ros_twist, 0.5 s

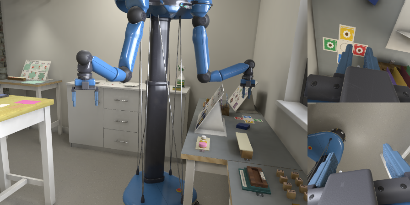R 359 -531 1038, 0 0 -100, 0 -100 0, 94. L 178 567 1010, 4 0 -100, -51 -86 -2, 26. Base. Camera 1557 -556 1318, -93 30 -22, 29 95 4

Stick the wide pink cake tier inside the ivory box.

right_twist: {linear: {x: 0.000, y: 0.000, z: 0.000}, angular: {x: 0.00, y: 0.00, z: 0.00}}
right_gripper: {position: 0.094}
left_twist: {linear: {x: 0.164, y: -0.178, z: 0.027}, angular: {x: 0.01, y: -0.06, z: 0.00}}
left_gripper: {position: 0.026}
cmd_vel: {linear: {x: 0.000, y: 0.000}, angular: {z: 0.000}}
